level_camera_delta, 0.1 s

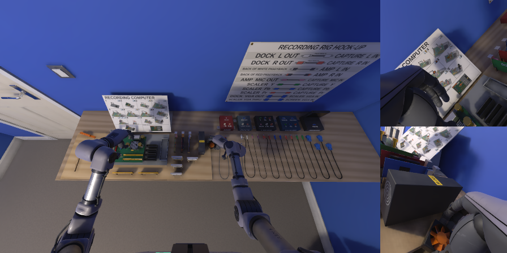R 159 902 260, -26 97 3, -58 -18 79, 43, tips 14 18 124, 23 76 125, 5 76 125, -12 42 56, -28 39 51. L -341 681 212, 0 100 0, -27 0 -96, 32, tips 15 -23 124, 23 -71 125, 5 -70 125, -11 -40 66, -27 -38 59. Base. Head 0 66. Camera 926, 0 91 41, 100 0 0

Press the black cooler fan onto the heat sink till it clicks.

R500476500500500500485t506544483i498476494m500477492r500499500l500500500 L500500500t501500500i500500500m500499500r500500500l500500500 B500500500
